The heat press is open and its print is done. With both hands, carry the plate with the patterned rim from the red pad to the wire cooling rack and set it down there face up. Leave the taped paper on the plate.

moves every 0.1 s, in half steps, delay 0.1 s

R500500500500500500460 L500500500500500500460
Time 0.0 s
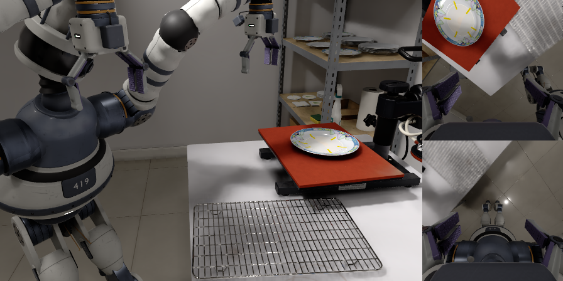C525 R453549400500600500435500424120e404521365 L534556486500600500434500424120e483525450

R508506504503500498460 L503506505496496501460
R521518510507502493460 L506514513488490501460
R537532518513504487500 L511526524480482502500
R549540525518504480500 L517534532472476502500
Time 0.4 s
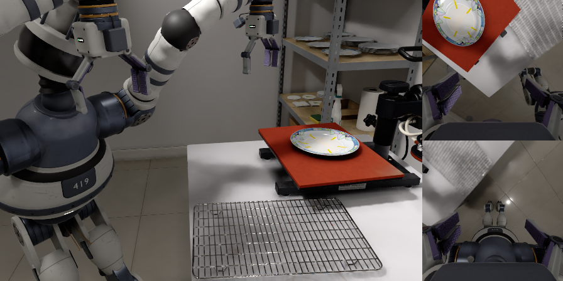C525 R457552402504600504434506425115e404522363 L535558488500600493439495421114e485524454

R556546529521504478460 L521540537468474503460
R560548531522504475460e513528469 L522540536468472503460
R563550532522504475460e516532470 L521542534468472503460
R564550533522504475460e517534471 L522542531468472500460
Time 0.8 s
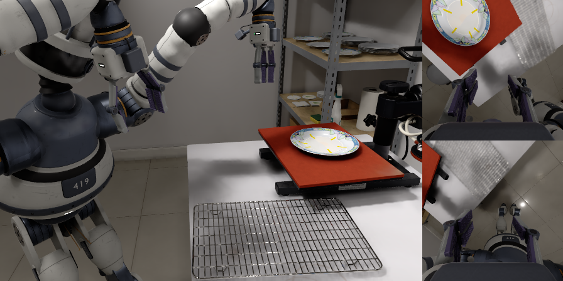C525 R466560407517597515434523428080e406526360 L539565494500597474453478415051e489524463

R565552535523504477460 L523542530468472500474
R567552537523504477460 L526542531470472502500
R569552537523504477466 L528542530468472503500
R569552537522504475500 L528544530468472503500e525522558
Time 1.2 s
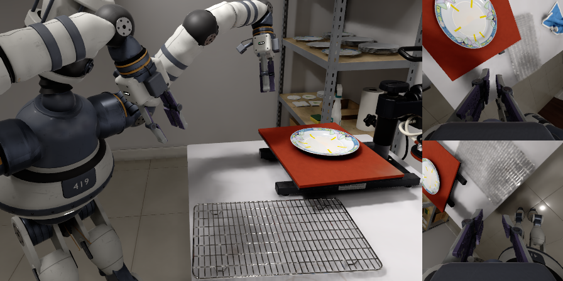C525 R481572415533590530437544436040e411533355 L544574500507588453471456415013e495527477

R570554539522506475500e530540487 L526544528467472501500
R572554541522506475500 L528544527470472502500
R573556539522504475500 L529544524470472502500
R574554541522504475500 L529544524468472503500
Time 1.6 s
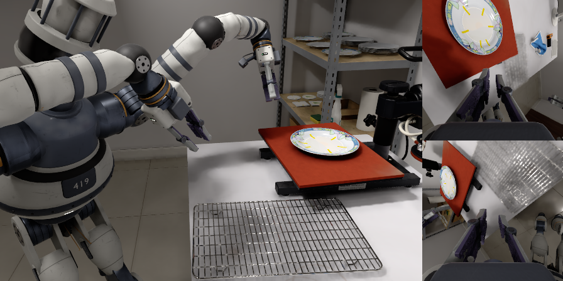C525 R492581421545580539442559444024e416539354 L549582505514578439485440421013e499531486

R576556543522504475500 L530546523468472503500
R577556544523506477500e545546515 L532546522468470503500
R579556545522504475500 L534546521470470502500e517540542
R581556544523506474500 L532546519468470500500e522548536
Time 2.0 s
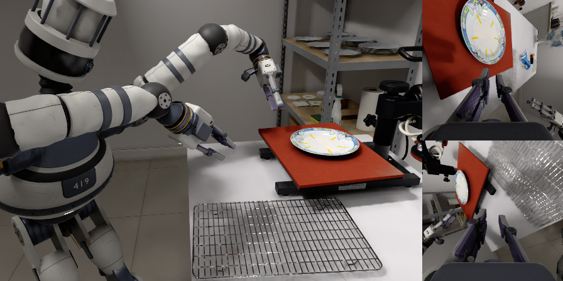C525 R509593431559565549452576456024e426549357 L556592510527561426502423437013e502539499

R584558544523506474500 L534548521470472502500
R582558545522506475500 L535548519468472503500
R578556546520504476500 L534546518470472502500e507544539
R575552546519504478500 L533542513470474502500e510548529
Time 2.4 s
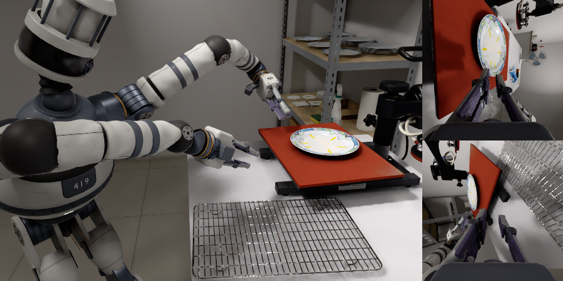C525 R522603439568549554462587468024e433555363 L561600513539547421512412454013e504546505

R567546537516504481500 L527538511477478501500e511542519
R554532526513504487500 L520528508482484502500
R533522516509502492500 L512518506488488501500
R517510508505502494500 L507508503
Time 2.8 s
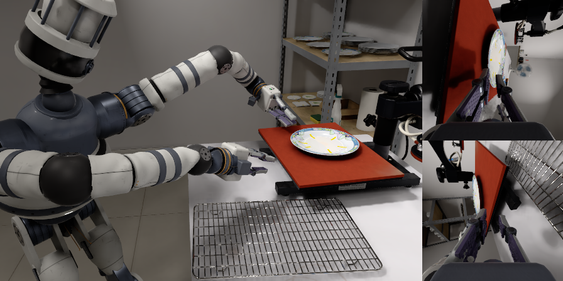C525 R534611446573537557471593478024e440574370 L566606515549535420518406470013e506554510

R508504502
hold
hold
hold
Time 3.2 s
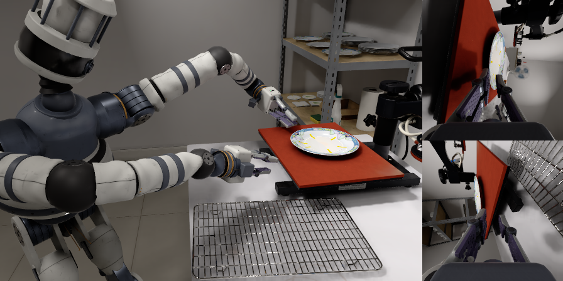C525 R535611446574534558473594479024e441578372 L567607515551534421518406471013e505555511

L511508485
L521518471
L526524463
L522524468
L516516474
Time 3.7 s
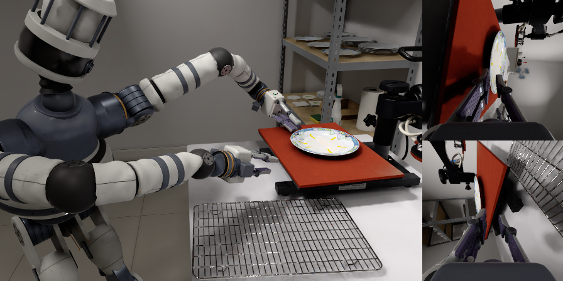C525 R535611446574534557473594479024e441578372 L571610510551534421518406471013e507556509

L513508477
L512502482
L508500487
hold
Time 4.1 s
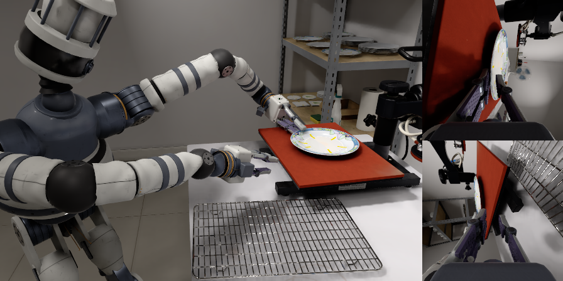C525 R535611446574534557473594479024e441578372 L573612506551534421518406471013e508556508

L502500496
hold
L500500500500500500487
L500500500
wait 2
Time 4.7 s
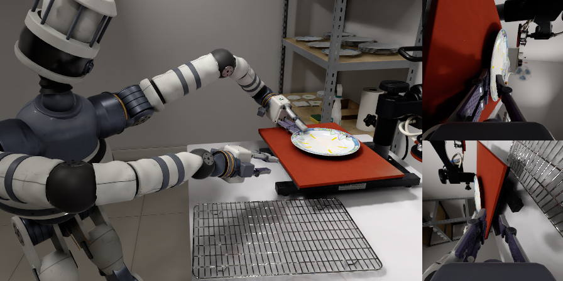C525 R535611446574534557473594479024e441578372 L574612505551534421519406471013e508556507

hold
hold
L495500496
L485502489
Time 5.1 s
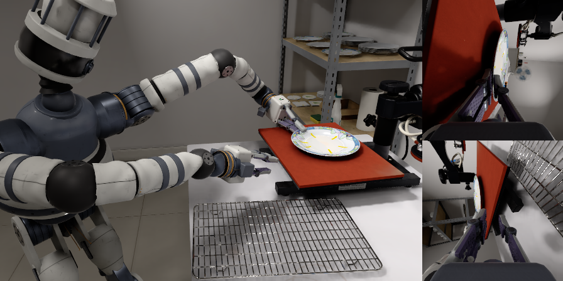C525 R535611446574534557473594479024e441578372 L574612505551534421519406471003e508556508

L470502477
R500500500 L455500466e502470467
L439500454e500462454
L427500443
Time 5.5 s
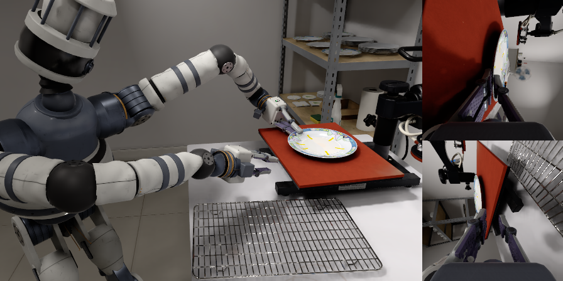C525 R535611446574534557473594479024e441578372 L569612502552534422519406472003e507552504

L422500440
L425500444
L439502454
L453502464
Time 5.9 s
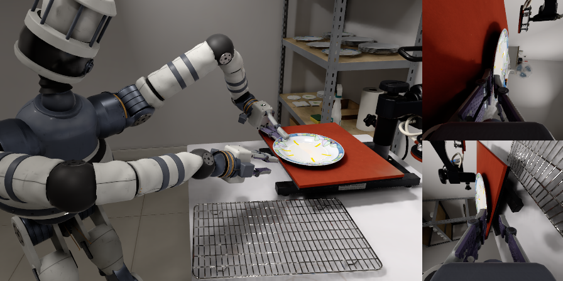C525 R535611446574534557473594479024e441578372 L553613490552534422519406472003e505542494

L470502477
L484500487
L492502496
L496500498
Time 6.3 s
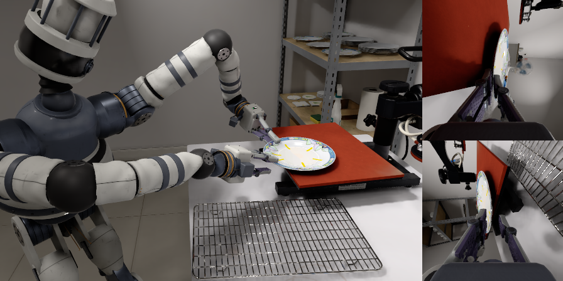C525 R535611446574534557473594479024e441578372 L548613486552534421519406472003e505540492

hold
L499500498
hold
R502502503
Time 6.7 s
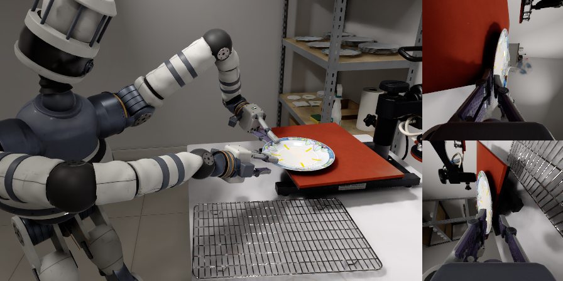C525 R535611446574534557473594479024e441578372 L548613486551534421519406472003e505540492

R518506512
R532510522499500498500
R537506523e516502555
R527506518e511522536
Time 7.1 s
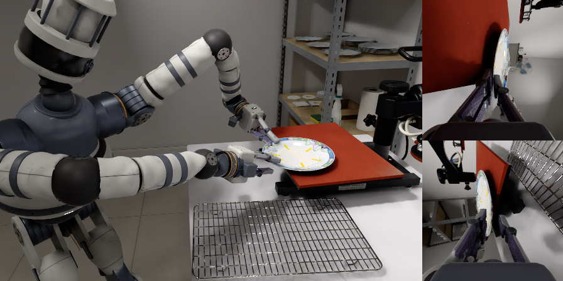C525 R538613448574534558473594479024e442577377 L548613486551534421519406472003e505540492

R514504510e504526517
hold
hold
R500500500500500500476
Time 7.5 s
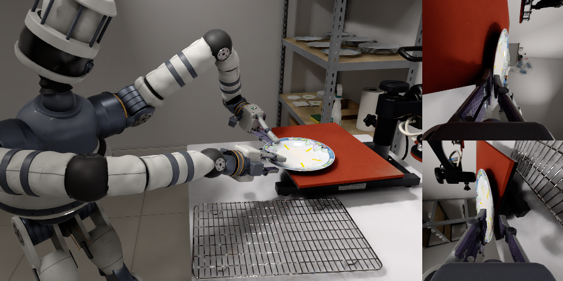C525 R542613451575534557473594479024e444580381 L548613486551534421519406472003e505540492

R500500500
hold
hold
hold
hold
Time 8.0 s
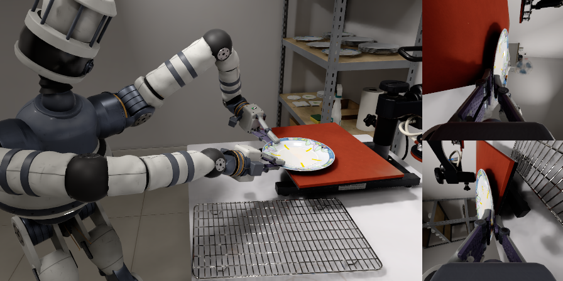C525 R542613451575534557473594480004e444580381 L548613486551534421519406473003e505540492

R500498500 L500496500e503502491
R498490497 L498488497e502498482
R494478492e497490485 L494478492e501494470
R488464482e492486471 L489464481e497486453
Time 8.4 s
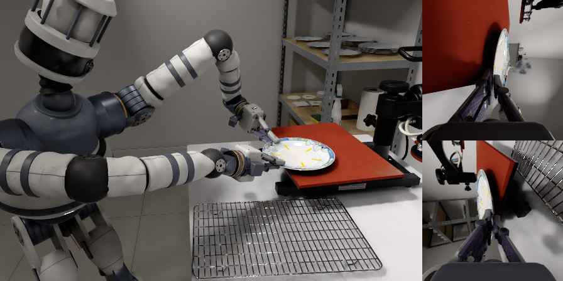C525 R542613451575533558473594480003e444580381 L548612486551534421520406473003e505540491

R482458471e488482457 L484456470503504498500e488476447
R469468448497504499500e478488433 L475466447503508498500e483470444
R456484429497506499500e467508413 L466482426503510498500e480474443
R449494416497508499500 L460494413502512499500e480478443
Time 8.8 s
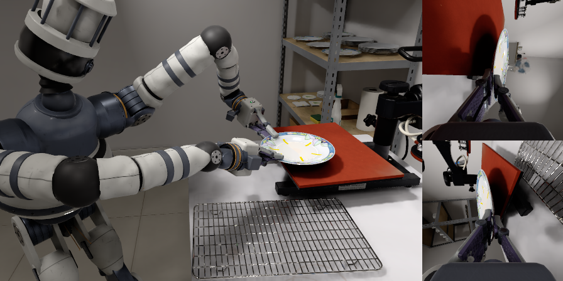C525 R539606445575533557473594481003e441578373 L545606480551534421519406472003e503536482

R447500415496508501500 L457500413502512499500e480480443
R447502415496508501500 L457502413502512499500e479484444
R448504414496508501500 L458502410502512499500e476484444
R448506414497506499500 L458504410502512499500e474486445
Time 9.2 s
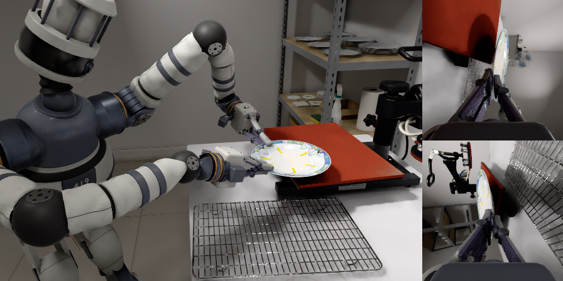C525 R529605429579533552472594482003e432583355 L537605463546533418517406471003e499532471

R448504414497508499500 L459504412502514499500e473488443
R447502415496508501500 L456502411502514499500e469488444
R447506415497508502500 L457504413503514501500e466490443
R451512418496506501500 L459512416502514499500e473494446
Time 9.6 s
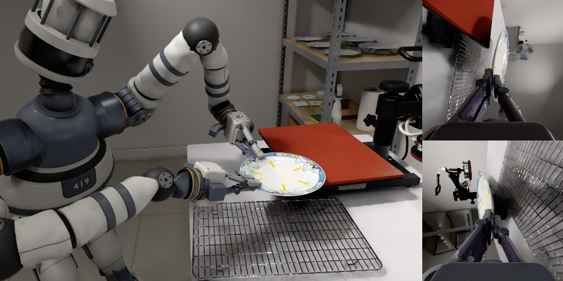C525 R518606410582533547471594484003e417586339 L528606444542533415516406471003e492529458

R456526426496506501500 L464526423502514499500e487510453
R470554450496504501500 L477554448e521538471
R487580477 L489578476e552562491
R497590495 L497588495e567570512
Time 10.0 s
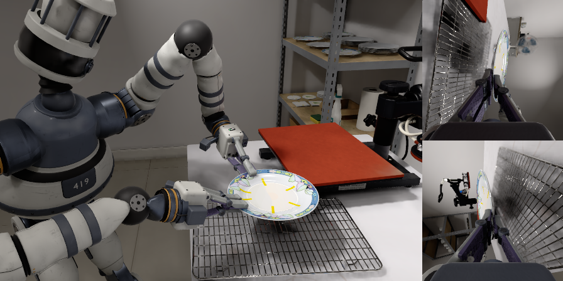C525 R511613397584533543470594485003e407592334 L523613431538533414514406470003e495535452

R500582500 L500580500
R498564501 L498564501
R499550503 L498548501
R501532502 L498530501
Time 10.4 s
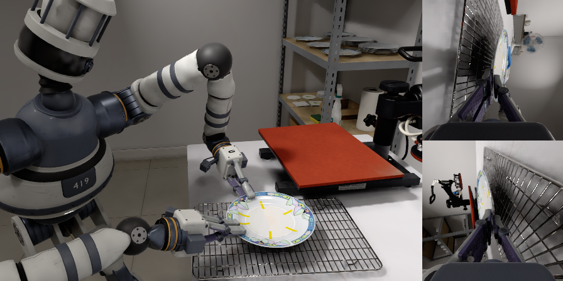C525 R511626397584533543470594486003e406601336 L523626431537533413514406470003e503545454

R500520500 L498518501
R500510500 L498510501
hold
hold
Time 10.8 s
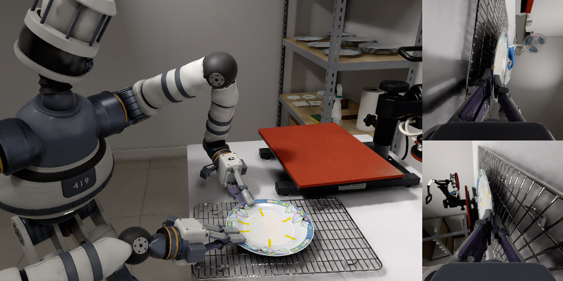C525 R511631397584533544470594485003e405604337 L522631431537533413514406470003e506549455

hold
R500500500497498499510 L500498500503504498510
R500500500497498499508 L500498500503504498508
hold
hold
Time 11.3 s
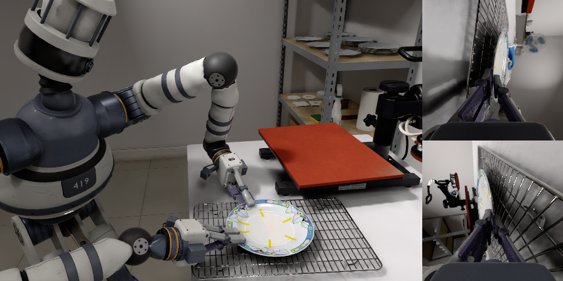C525 R511631397584533544470594486003e405604337 L523631431537534413514406469006e506549454

R500500500498500501500 L500502500
hold
R500502500
R493500497 L496500508
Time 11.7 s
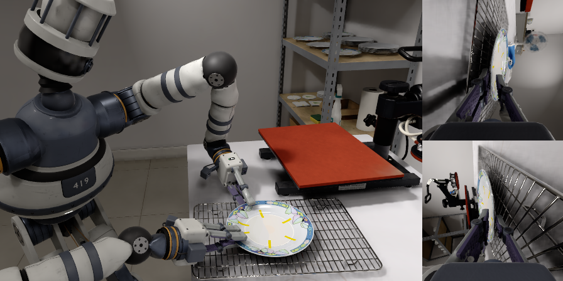C525 R511631397584534544470594484015e406603336 L522631431536534413513406468014e505549454

R484496491 L492496517
R473490485 L487492531
R464482483500500500522 L486482536500500500522e504488527
R467462484 L488462532e491466526
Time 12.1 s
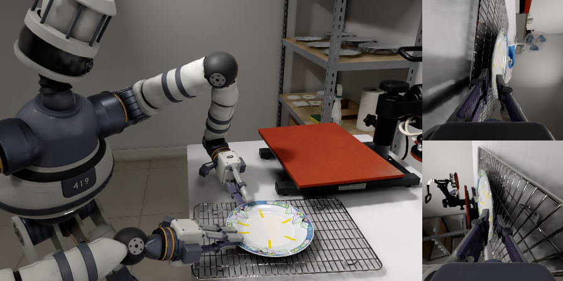C525 R507630395584534543470594484014e401602334 L521630435536534413513406468014e506548457

R477438487500500500540 L490438524500500500540e473446516
R485414493500498500540 L494416516498500501540e451422500
R489408495500498500531 L500410510498500501540
R493436497 L502436506498502501531
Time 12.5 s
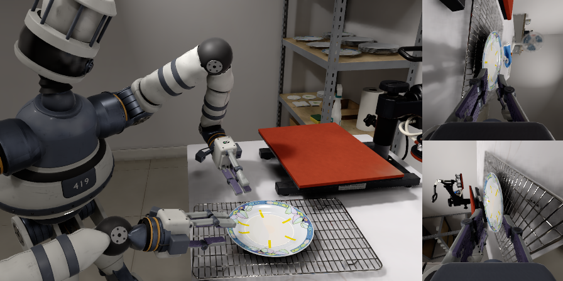C525 R503617393583534544470594484060e399592330 L519617439536535413514406468041e498535458

L501470502499502498500
hold
hold
hold
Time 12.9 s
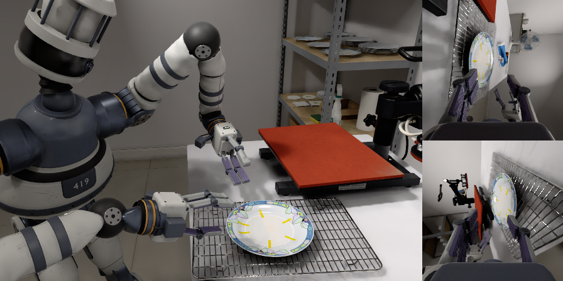C525 R502612393583534544470594484060e398589329 L519611440535534413513406468060e495532458

hold
hold
hold
hold
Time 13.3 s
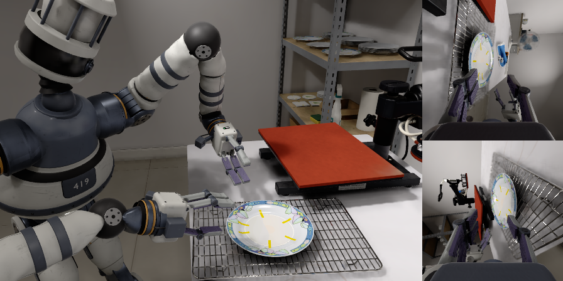C525 R502612393583534544470594484060e398589329 L519611440535534413513406468060e496532458

hold
hold
hold
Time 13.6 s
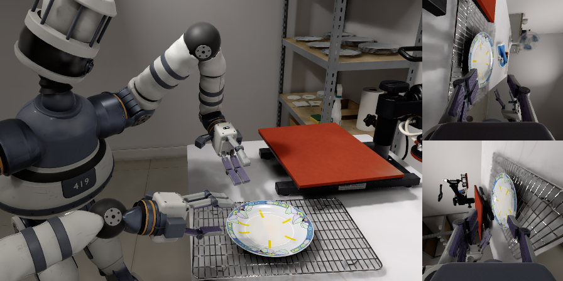C525 R502612393583534544470594484060e398589329 L519611440535534413513406468060e496532458

hold
hold
hold
hold
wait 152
done
